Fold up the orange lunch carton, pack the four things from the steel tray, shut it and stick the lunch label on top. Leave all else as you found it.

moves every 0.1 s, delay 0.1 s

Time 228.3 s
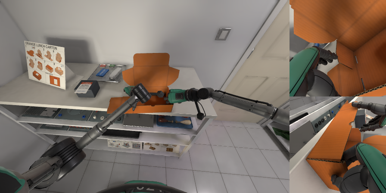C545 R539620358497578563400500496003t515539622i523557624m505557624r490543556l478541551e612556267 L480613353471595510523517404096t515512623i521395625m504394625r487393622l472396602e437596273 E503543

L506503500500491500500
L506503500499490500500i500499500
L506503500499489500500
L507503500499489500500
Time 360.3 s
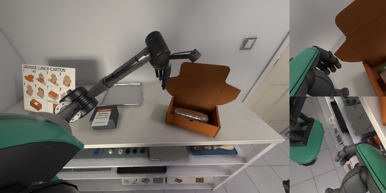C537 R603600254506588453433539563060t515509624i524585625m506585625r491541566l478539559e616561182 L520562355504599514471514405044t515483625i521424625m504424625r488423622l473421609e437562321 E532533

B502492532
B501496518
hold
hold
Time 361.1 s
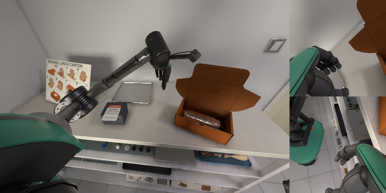C537 R603600254506588453433539563060t515509624i524585625m506585625r491541566l478539559e616561182 L520562355504599514472514405044t515483625i521424625m504424625r488423622l473421609e438562322 E532533

E454500
E427500
E417500
E428500
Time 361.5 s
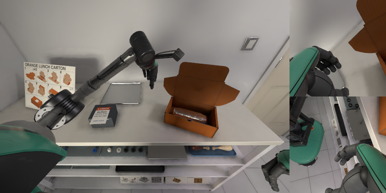C537 R596600274516588455422539549060t515509624i524585625m506585625r491541566l478539559e622561205 L494562357501599514491514401044t515483625i521424625m504424625r488423622l473421609e420561307 E520533

hold
hold
hold
hold
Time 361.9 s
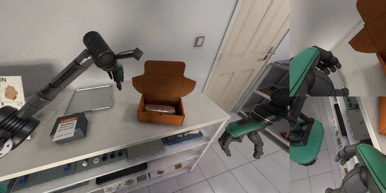C537 R584600292524588459414539533060t515509624i524585625m506585625r491541566l478539559e624561230 L468562353498599514510514402044t515483625i521424625m504424625r488423622l473421609e405561290 E509533

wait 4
Rt500496500i500505501m500502500r499499502l501500501
Rt500489501i499512501m499509501r499498518l501497511
Rt500482499i498515500m499516500r497519546l500505533
Rt500483498i498512499m498518500r495554552l496534547
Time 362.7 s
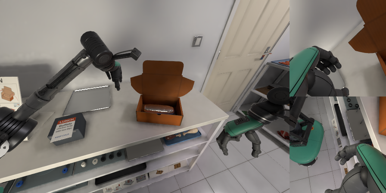C537 R584600292524588459414539532075t515502625i523594626m506590626r490538578l479537566e624561230 L468562353498599514511514402044t515483625i521424625m504424625r488423622l473421609e405561290 E509533

Ri498508498m499513499r498559535l491563532
Ri499505499r500543510l493558508
Rr502521499l497532493
Rr501511498
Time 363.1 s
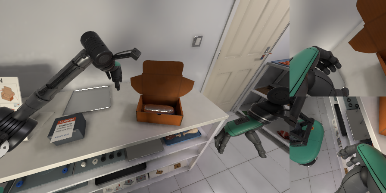C537 R584600292524588459414539532096t515488623i521605624m504606625r487598623l472598606e624561230 L468562353498599514511514402044t515483625i521424625m504424625r488423622l473421609e405561290 E509533

Rl500506497
hold
hold
hold
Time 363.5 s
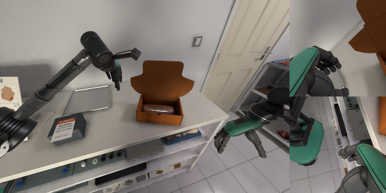C537 R584600292524588459414539532096t515488623i521605624m504606625r488606622l472604603e624561230 L468562353498599514511514402044t515483625i521424625m504424625r488423622l473421609e405561290 E509533

hold
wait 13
R493494510504498502500t500508501i500493501m500496500r500497500l500498501 L520492501502502500500
R486488521508497504500t500514501i500488501m500491500r500491500l500494503 L541484503504505500500
R484486526510496505500t500516501i500486501m500488500r500488500l500492504 L551480504505506500500
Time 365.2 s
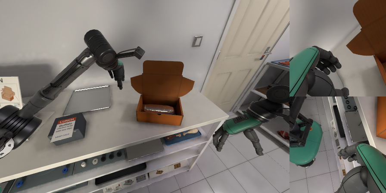C537 R581597297523591464412535532089t515496624i521598625m504602625r488603622l472602604e623562234 L476558354499599517507517402044t515483625i521424625m504424625r488423622l473421609e412560294 E509533

R485487525509496505500t500514500i500488500m500488500r500488500 L551480504505506500500
R484486524509496504500t500514500i500488500m500488500r500488500l500496502 L550480503506506500500
R483486524510496504500t500514500i500489500m500488500r500488500l500493503 L549480502506506499500
R483486524510496505500t500513500i500489500m500488500r500488500l500488503 L548480502505506499500e535484512
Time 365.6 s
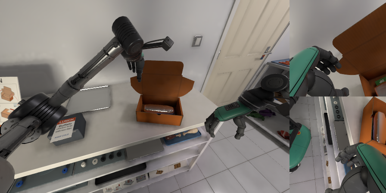C537 R573592308518596478408524531056t515514624i521582626m504586625r488586622l472594607e619565241 L498550355501597524499524403044t515483625i521424625m504424625r488423622l473421609e428556302 E509533

R484487525510496505500t500504500i500489500m500488500r500488500l501484502 L549480503505506499500
R484489525510496505500t500502500i500495500m500489500r500489500l501487500 L549480504506506499500
R483492525510495505500t500501500i500496500m500495500r500495500l500490499 L546482503505506500500
R482494524511495505500m500496500r500497500l500496500 L538485502505505500500
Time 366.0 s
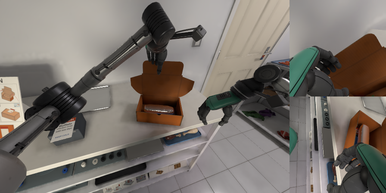C537 R566587319512599493405513527039t515519624i521573626m504573625r488573622l473576609e615567248 L518542357503595531490531405044t515483625i521424625m504424625r488423622l473421609e443549305 E509533

R481496524511495505500t500503500l500498500 L528488501504504499500e517485502
R481498524510495505500t500502500i500497500 L515493501e506488501
R481501523510495505500t500509499i500494499m500497500l500499500
R481503523510495505500t500501500i500499500m499500500
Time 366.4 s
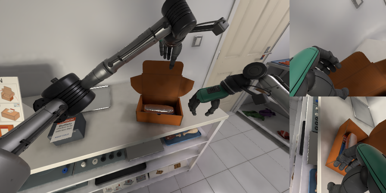C537 R559587329505600507403503522034t515522624i521570626m505571625r488572622l473574609e611570253 L526539358504594534487534407044t515483625i521424625m504424625r488423622l473421609e448545306 E509533

R482504522510495505500i500502500
R484504521509495505500
R486504518508496504500
R488503514506497503500
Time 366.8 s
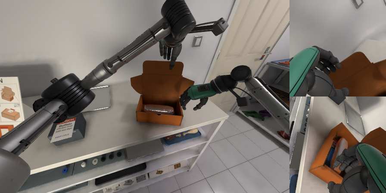C537 R550589340496598521401493514033t515523624i521571625m504571625r488572622l473574609e605573258 L526539358505594534487534407044t515483625i521424625m504424625r488423622l473421609e448545306 E509533

R491502510505497503500
R495501505
R499500501
hold
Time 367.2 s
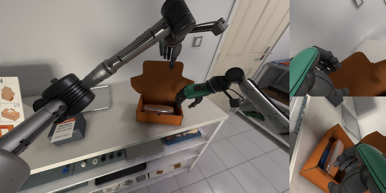C537 R548589343493596525401490511033t515523624i521571625m504571625r488572622l473574609e603574259 L526539358505594534487534407044t515483625i521424625m504424625r488423622l473421609e448545306 E509533

hold
hold
hold
L499500500
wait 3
R498515502
R496530504
R495531504
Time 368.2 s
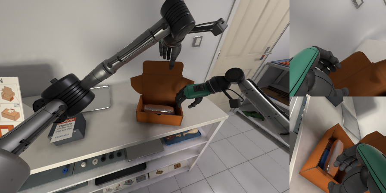C537 R547593343493597525401490511033t515523624i521571625m504571625r488572622l473574609e602577258 L526539358505594534487534407044t515483625i521424625m504424625r488423622l473421609e448545306 E509533

R497523504
R499512502
hold
hold
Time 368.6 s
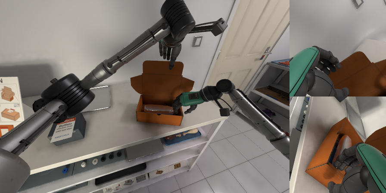C537 R546602344493596525401490511033t515523624i521571625m504571625r488572622l473574609e601579258 L526539358505594534487534407044t515483625i521424625m504424625r488423622l473421609e448545306 E509533

Rt500502500i500497500m500497500r499497500l500497500
Rt500504500i500495500m500495500r499495500l500495500
Rt500504500i500495500r500495500l500495500
Rt500504500i500495500m500495500r500495500l500495500
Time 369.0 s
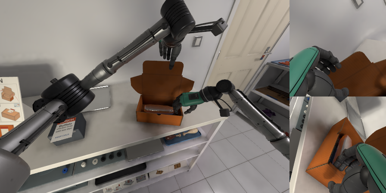C537 R546602344493596525401490511029t515524624i521568625m504569625r487570622l472571609e601579258 L526539358505594534487534407044t515483625i521424625m504424625r488423622l473421609e448545306 E509533

Rt500504500i500495500m500495500r500495500l500495500
Ri500495500m500495500r500495500l500495500
Rt500504500i500495500m500495500r500495500l500495500
Rt500504500i500494500m500495500r500495500l500495500
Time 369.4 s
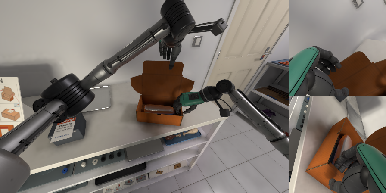C537 R546602344493596525401490511018t515529624i521562626m504562625r487563622l472565609e601579258 L526539358505594534487534407044t515483625i521424625m504424625r488423622l473421609e448545306 E509533

Rt500504500i500494500m500495500r500495500l500495500
Rt500504500i500494500m500495500r500495500l500495500
Rt500504500i500500499m500500499r500494500l500495500
Rt500504500m501501499r500499500l500495500
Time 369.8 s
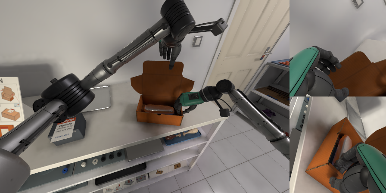C537 R546601344493596525401490511008t515534624i521556626m503557626r487557622l472558609e601579258 L526539358505594534487534407044t515483625i521424625m504424625r488423622l473421609e448545306 E509533

Rt500506498i500494498m501497499r500498499l500494500
Rt502518493i499486496m501493498r501495498
Rt503528486i499480492m500489496r501494497
Rt504531485i498480492r501494497
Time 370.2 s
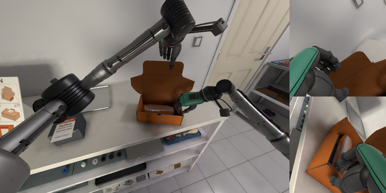C537 R546602344493596525401490511005t515536624i521556626m504557625r487557622l472552609e601579258 L526539358505594534487534407044t515483625i521424625m504424625r488423622l473421609e448545306 E509533

hold
R500503500r501496498
R500506499t501532485
Ri490482491r500498499
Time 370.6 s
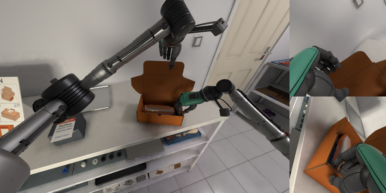C537 R546601345493596526401489511004t518535624i529553626m504554625r488555621l472551609e601579258 L526539358505594534487534407044t515483625i521424625m504424625r488423622l473421609e448545306 E509533

hold
R500506500 L500500501
hold
L500500505
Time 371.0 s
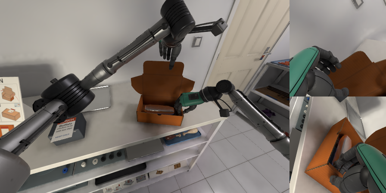C537 R546602345493596526401490511004t516536624i523554626m503555625r487556621l472551609e601579258 L526539358505594534487534407044t515483625i521424625m504424625r488423622l473421609e448545306 E509533

L502499521
L505500537
L506509539
Rm501491496r501496499 L505519533
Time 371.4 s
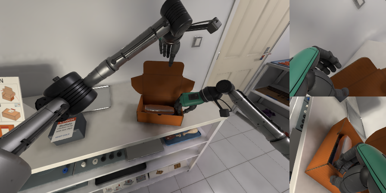C537 R546602345493596526401490511004t516536624i523554626m503555625r487556621l472551609e601579258 L527539368505594533487534407044t515483625i521424625m504424625r488423622l473421609e450544306 E509533

L504523522
L502521512
L501513505
L500505502
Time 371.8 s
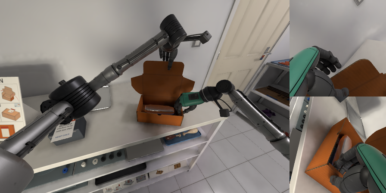C537 R546602345493596526401490511004t516536624i523554626m503555625r488556622l472551609e601579258 L528547376505594534487534407044t515483625i521424625m504424625r488423622l473421609e452546306 E509533

hold
Lt500496500i500503500m500503500r500503500l500503500
L500501502t500494500i500505500m500505500r500505500l500505500
Ri497480490m502490495 Li500505500m500505500
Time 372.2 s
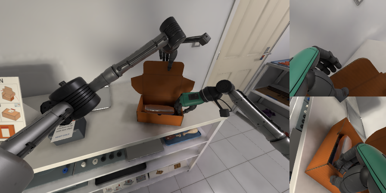C537 R546602345493596526401490511004t516536624i523554626m503555625r488556622l472551609e601579258 L528548376505594534487534407041t515481625i521425625m504426625r488425622l473423609e452547306 E509533

Lt500495500i500505500m500505500r499505500l500505500
Lt500495500i500505500m500505500r499505500l500505500
Rt505531485i500482492m500491495 Lt500495500i500505500m500505500r500505500l500505500
Lt500495500i500506500m500505500r500505500l500505500
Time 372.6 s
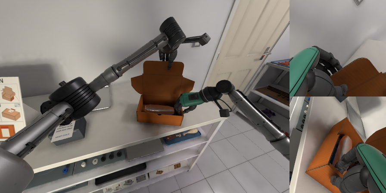C537 R546602344493596526401490511004t514536624i519554625m505555625r488556622l472551609e601579258 L528548376505594534487534407027t515474625i521432626m504432625r487431622l473429609e452547306 E509533

Lt500495500i500506500m500505500r500505500l500505500
Ri491478489 Lt500495500i500506500m500505500r500505500l500505500
Lt500494500i500506500m500505500r500505500l500505500
Lt500494500i500506500m500505500r500505500l500505500
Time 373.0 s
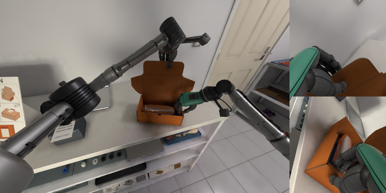C537 R546602345493596526401490511003t517536624i525554626m505555625r488556622l472551609e601579258 L528548376505594534487534407015t515468625i521439626m504438625r487437622l473435609e452547305 E509533

Ri496479490r501495498 Lt500494500i500506500m500505500r500505500l500505500
R500505501 Lt500494500i500506500m500505500r500505500l500505500
Lt500494500i500506500m500505500r500505500l500505500
Ri498480491 L500500500t500499499m500505499r500505500l500501500
